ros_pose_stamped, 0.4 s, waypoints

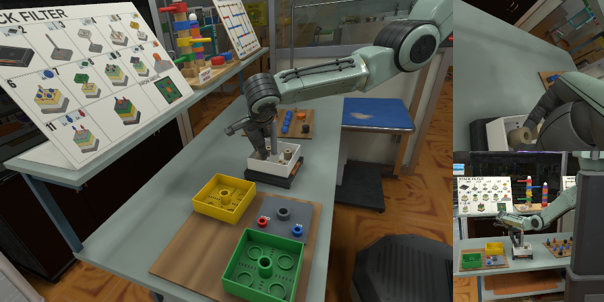R 610 318 91, -16 -17 -97, 72 -70 0, 9, tips 20 37 148, 21 76 150, 8 54 75, -14 52 68. Base. Camera 316 914 494, 50 -70 -50, -85 -52 -12
pose: {position: {x: 0.6101, y: 0.3181, z: 0.0907}, orientation: {x: 0.914, y: 0.387, z: -0.108, w: 0.047}}
gripper: {position: 0.0091}
thumb: {thumb_x: 0.0200, thumb_y: 0.0368, thumb_z: 0.1480}
index: {index_x: 0.0208, index_y: 0.0763, index_z: 0.1497}
middle: {middle_x: 0.0080, middle_y: 0.0537, middle_z: 0.0753}
ring: {ring_x: -0.0137, ring_y: 0.0515, ring_z: 0.0678}
base: {forward: 0.0000, left: 0.0000, turn_left: 0.000}

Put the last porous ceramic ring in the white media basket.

pose: {position: {x: 0.6113, y: 0.3177, z: 0.0781}, orientation: {x: 0.914, y: 0.387, z: -0.108, w: 0.047}}
gripper: {position: 0.0000}
thumb: {thumb_x: 0.0198, thumb_y: 0.0430, thumb_z: 0.1471}
index: {index_x: 0.0216, index_y: 0.0704, index_z: 0.1482}
middle: {middle_x: 0.0079, middle_y: 0.0536, middle_z: 0.0759}
ring: {ring_x: -0.0137, ring_y: 0.0512, ring_z: 0.0680}
